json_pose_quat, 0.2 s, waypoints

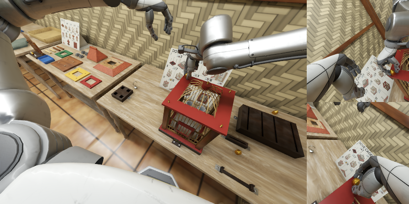R 597 -5 278, 0 0 -100, 99 17 0, 20, tips 15 32 135, 26 68 136, 7 68 136, -11 43 71. L 635 149 431, 22 -26 -94, -60 72 -34, 42, tips 14 -22 134, 25 -80 135, 7 -80 135, -11 -80 131. Base. Camera 129 25 584, 61 20 -77, 31 -95 0
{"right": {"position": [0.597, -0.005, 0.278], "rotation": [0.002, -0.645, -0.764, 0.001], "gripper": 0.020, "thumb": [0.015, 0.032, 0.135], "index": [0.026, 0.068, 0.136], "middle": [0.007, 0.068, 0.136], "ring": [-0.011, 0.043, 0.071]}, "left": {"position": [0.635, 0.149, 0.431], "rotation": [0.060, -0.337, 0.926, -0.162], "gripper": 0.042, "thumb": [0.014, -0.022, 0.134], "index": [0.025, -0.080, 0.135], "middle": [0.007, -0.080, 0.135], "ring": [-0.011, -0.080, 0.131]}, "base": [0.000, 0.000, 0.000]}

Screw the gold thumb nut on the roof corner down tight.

{"right": {"position": [0.596, -0.005, 0.278], "rotation": [0.002, -0.773, -0.634, 0.001], "gripper": 0.002, "thumb": [0.017, 0.055, 0.127], "index": [0.024, 0.056, 0.132], "middle": [0.007, 0.058, 0.131], "ring": [-0.011, 0.043, 0.068]}, "left": {"position": [0.634, 0.150, 0.431], "thumb": [0.013, -0.022, 0.134], "ring": [-0.011, -0.081, 0.131]}}
